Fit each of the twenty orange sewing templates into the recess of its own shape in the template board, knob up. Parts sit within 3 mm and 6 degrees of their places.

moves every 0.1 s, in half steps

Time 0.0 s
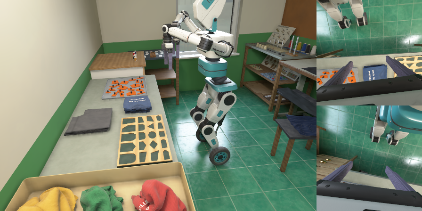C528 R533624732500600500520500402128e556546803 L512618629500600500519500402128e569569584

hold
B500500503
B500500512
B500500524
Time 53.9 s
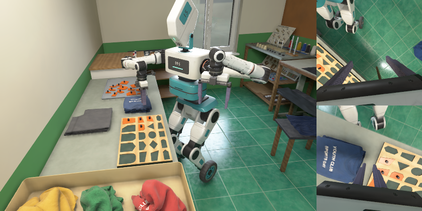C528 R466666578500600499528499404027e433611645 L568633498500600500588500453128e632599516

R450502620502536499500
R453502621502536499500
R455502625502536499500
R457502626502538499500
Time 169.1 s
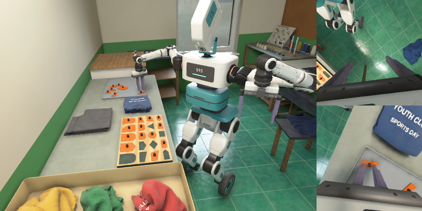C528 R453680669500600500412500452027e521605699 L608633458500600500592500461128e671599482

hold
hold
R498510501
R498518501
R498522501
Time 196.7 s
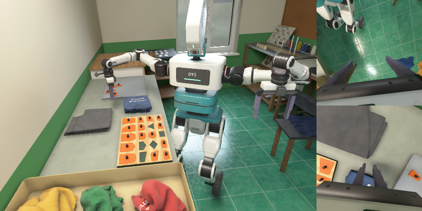C528 R406666602500600499467501594027e458600655 L627633461500600500600500495128e678599505

R474500624502508499500
R474500624502506499500e546504526
R474500624503506501500
R476504623503508501500
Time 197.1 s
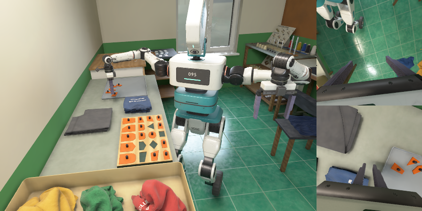C528 R401666629500600500472501596027e468600660 L627633461500600500600500495128e678599505

R479512624501508502500
R480524622501506502500e515514508
R481536614503506501500e504524504
R482544600503506501500
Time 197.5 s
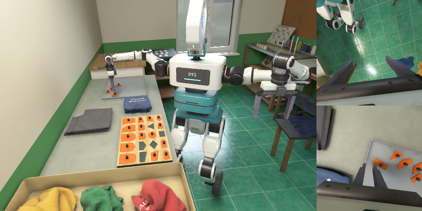C528 R397672655500600500477501597027e471602662 L627633461500600500600500495128e678599505

R486546580
R491540558503504501500
R493528535
R495516518
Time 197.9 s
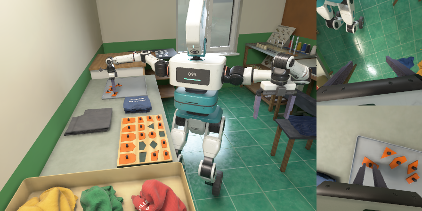C528 R395680666500600500479500598027e470606662 L627633461500600500600500495128e678599505

hold
R498502501500500500500
hold
hold
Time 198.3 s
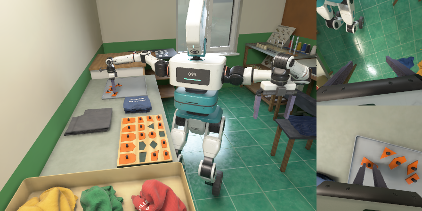C528 R395680667500600500479500598027e469606662 L627633461500600500600500495128e678599505

R502508499
R500518500
R500522500
R500520500
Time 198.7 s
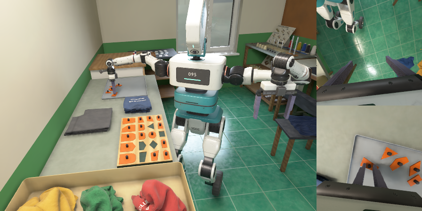C528 R395684667500600500479500598027e469607662 L627633461500600500600500495128e678599505

R500516500
R500510500500500500480
R500506500
hold
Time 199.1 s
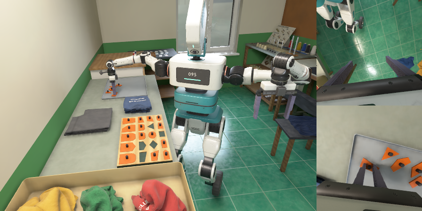C528 R395686667500600500479500598015e469608662 L627633461500600500600500495128e678599505

hold
hold
hold
R500496500
R500486500
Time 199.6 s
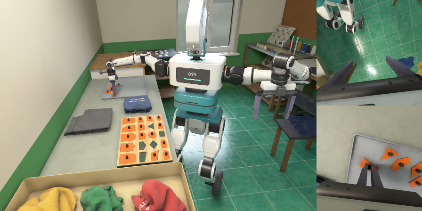C528 R395685667500600500479500598013e469608662 L627633461500600500600500495128e678599505

R501474497
R504456485500494500500e508486503
R504440467500486500500e513478503
R510434439500474500500e508476503
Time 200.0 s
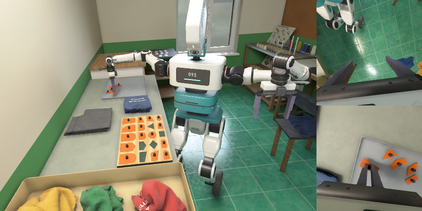C528 R396675661500600500472499596013e471605662 L627633461500600500600500495128e678599505

R515436412499462498500
R519448390499452498500
R521462376499446498500
R526480371499444498500e486496494
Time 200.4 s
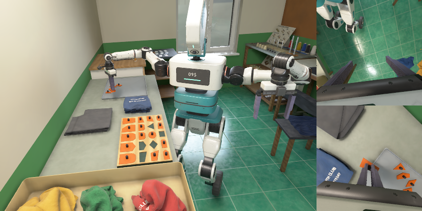C528 R400664637500600501439499579013e471599662 L627633461500600500600500495128e678599505

R528494370497444499500e475506490
R528500370497444499500e469506486
R529500370497444499500e455504477
R532500370499444498500e449506474
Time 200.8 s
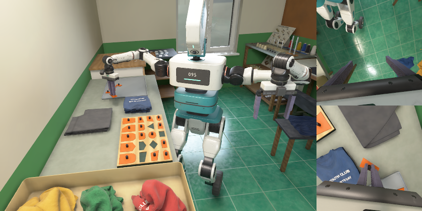C528 R406664609500600501412499547013e464600659 L627633461500600500600500495128e678599505

R535502371499444498500e441510467
R536502373497444499500
R538500374497444499500
R539500376499444498500
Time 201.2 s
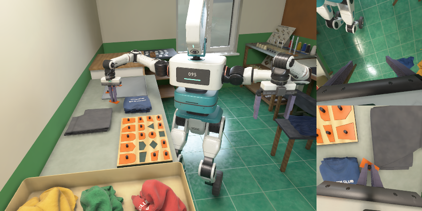C528 R414664582500600501400500506013e451601650 L627633461500600500600500495128e678599505

R541500375499444498500
R544500376497446499500
R545500378498446501500
R547500379500444500500
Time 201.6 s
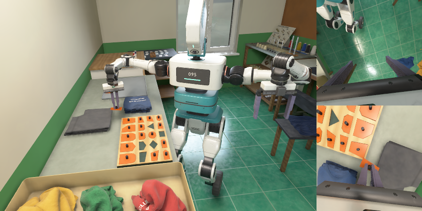C528 R424664555500600501406500465013e435604631 L627633461500600500600500495128e678599505

R547500379500444500500
R550500380497444499500
R552500379497446499500
R554500380498446501500e478518368
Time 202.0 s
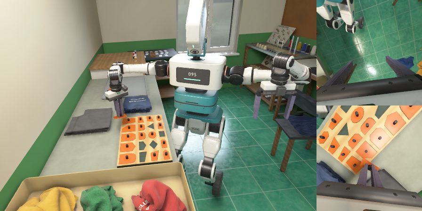C528 R435664528500600501429501430013e424611605 L627633461500600500600500495128e678599505

R555500381498444501500e491510368
R556500383498444501500
R559500384499444498500
R561500383497444499500
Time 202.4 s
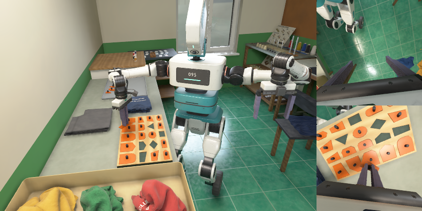C528 R447664503501600501465501406013e424613575 L627633461500600500600500495128e678599505

R561502385498444501500
R564508386498444501500
R564516386497446499500
R562530391497448499500
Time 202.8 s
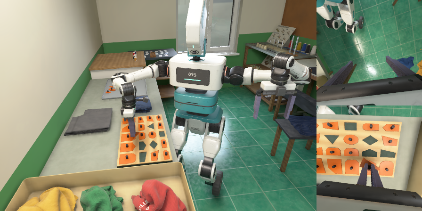C528 R461667478501600501506501400013e435614549 L627633461500600500600500495128e678599505

R558542400496452502500
R549546418496460502500
R538544437497468499500
R524536457497478499500
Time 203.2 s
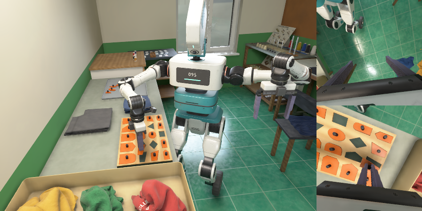C528 R471676462500600501534501406013e448616533 L627633461500600500600500495128e678599505

R513526476498488501500
R505514491
R501508497
R499504498499500498500
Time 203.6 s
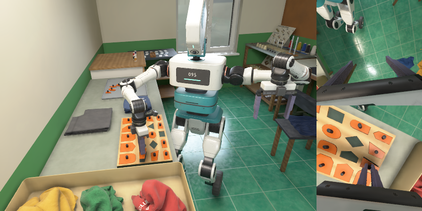C528 R473679460500600500537500407013e451617531 L627633461500600500600500495128e678599505

hold
hold
hold
R499510503
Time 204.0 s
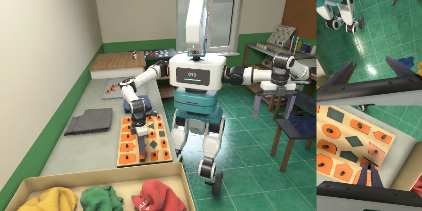C528 R472679459500600500537500407013e451617531 L627633461500600500600500495128e678599505

R499520503
R498524501
R500520500
R500516500
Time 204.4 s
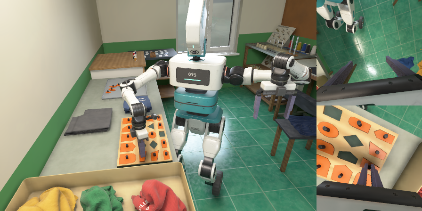C528 R472684460500600500537500407013e451619532 L627633461500600500600500495128e678599505

R500512500
hold
hold
R500502500500498500500
hold
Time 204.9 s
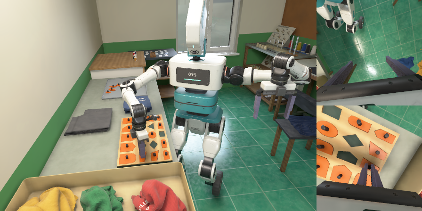C528 R472684460500600500537500407013e451620532 L627633461500600500600500495128e678599505

R500502500500500500514
hold
hold
hold
hold
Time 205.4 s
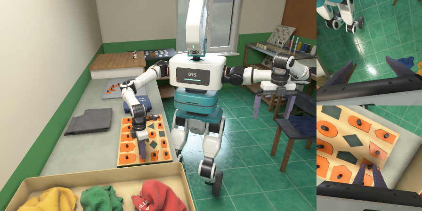C528 R472685460500600500537500407027e451620532 L627633461500600500600500495128e678599505

hold
R500494500
R500484500
R500468500
R500454500
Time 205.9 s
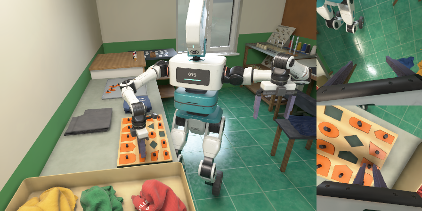C528 R472681460500600500537500407027e451618532 L627633461500600500600500495128e678599505

R500442500
R500434500
R500432500
R500438500
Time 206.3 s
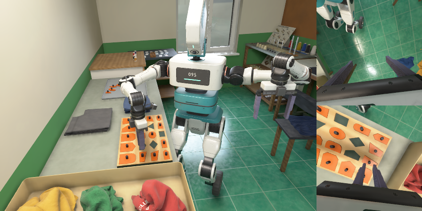C528 R472668460500600500537500407027e451612531 L627633461500600500600500495128e678599505

R502450499
R502464499
R500478500
hold
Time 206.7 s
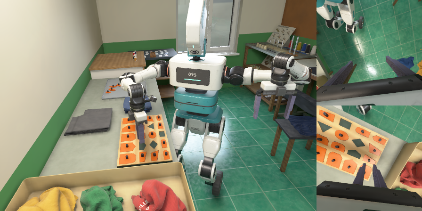C528 R472659460500600500537500407027e452607530 L627633461500600500600500495128e678599505

hold
hold
hold
hold
B500500507
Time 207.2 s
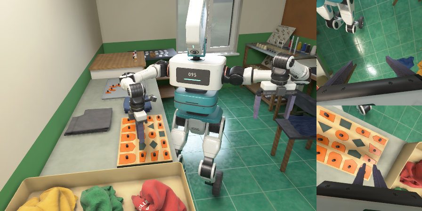C528 R473659460500600500537500407027e452607530 L627633461500600500600500495128e678599505

B500500521
R502500499 B500500536
L503500501 B500500549
R502500499 L503500501 B500500559
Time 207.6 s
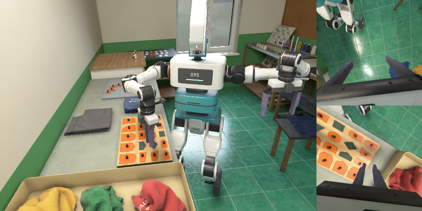C528 R487659450500600500548500412027e457607520 L641633470500600500600500507128e685599517

R502498499 B500500567
L501500502 B500500572
R502500499 L501500502 B500500573
B500500570
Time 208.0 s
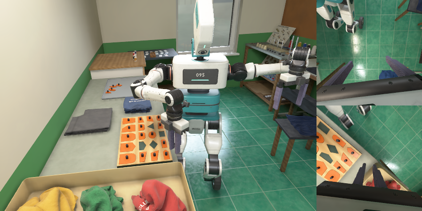C528 R517659437500600500566500425027e472607499 L662633490500600500596500528128e695599545

B500500564
B500500556
R498500501 B500500545
L499500498 B500500532
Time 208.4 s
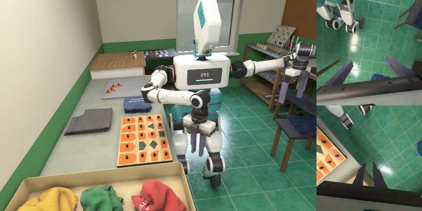C528 R540659432500600500577500436027e487607485 L675633507500600500590500543128e699599568

R497500499 B500500517
R497500499 L499500498 B496500505
R496500500 L499500498 B484500500
L498498501 B469500499
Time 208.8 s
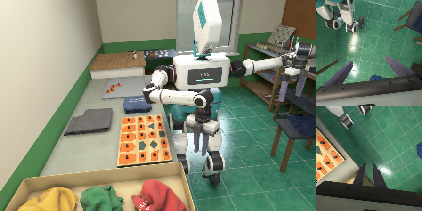C528 R541660435500600501578500437027e489607485 L675633513500600500590500545128e699599575

B455500500
B448500500
B448500501
B455500501
